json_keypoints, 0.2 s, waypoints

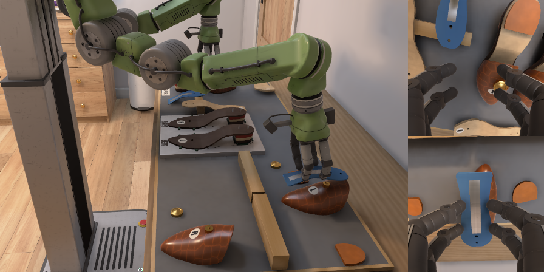R 578 -475 112, 19 -1 -98, 1 100 -1, 25, tips 18 -20 146, 18 21 146, -18 25 147, -18 -26 147. L 423 200 125, 0 0 -100, -19 98 0, 51, tips 19 34 147, 18 -33 147, -18 -33 147, -18 34 147. Base. Camera 281 -1136 565, 8 87 -48, 100 -9 1
{"right": {"points": [555.6, -473.8, 230.1, 577.7, -497.4, 112.4, 578.0, -452.2, 112.1], "thumb": [18.4, -19.7, 145.8], "index": [18.4, 21.5, 146.1], "middle": [-18.4, 25.3, 146.7], "ring": [-18.4, -25.6, 146.7]}, "left": {"points": [422.6, 199.5, 245.1, 415.8, 234.6, 125.1, 429.4, 164.9, 125.0], "thumb": [18.7, 33.7, 146.9], "index": [18.4, -33.2, 146.8], "middle": [-18.4, -33.3, 147.0], "ring": [-18.4, 33.5, 146.6]}, "base": [0.0, 0.0, 0.000]}

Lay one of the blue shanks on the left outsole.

{"right": {"points": [544.8, -409.1, 232.6, 569.9, -424.3, 115.3, 570.2, -394.1, 115.3], "thumb": [18.5, -11.7, 142.8], "index": [18.4, 6.7, 141.2], "middle": [-18.4, 8.5, 140.8], "ring": [-18.4, -7.7, 140.8]}, "left": {"points": [422.6, 199.6, 245.0, 415.8, 234.8, 125.0, 429.5, 164.7, 125.0], "thumb": [18.7, 33.7, 147.0], "index": [18.4, -33.7, 147.1], "middle": [-18.4, -33.7, 147.0], "ring": [-18.4, 33.5, 146.9]}, "base": [0.0, 0.1, 0.000]}
